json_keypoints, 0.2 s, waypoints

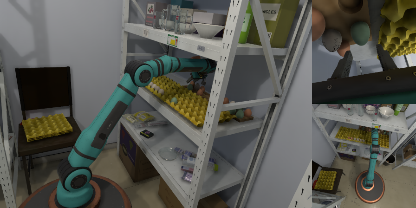R 573 -774 982, 68 19 -71, -27 96 0, 53. Base. Camera -827 -140 1410, 89 -24 -39, -22 -97 10
{"arm": {"points": [490.7, -796.3, 1066.2, 582.5, -808.7, 981.7, 562.7, -738.4, 981.5]}, "base": [0.0, 0.0, 0.000]}

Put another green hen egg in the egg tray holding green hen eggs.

{"arm": {"points": [490.5, -796.4, 1039.4, 581.8, -807.3, 954.8, 562.9, -739.8, 954.6]}, "base": [-0.2, 0.0, 0.000]}
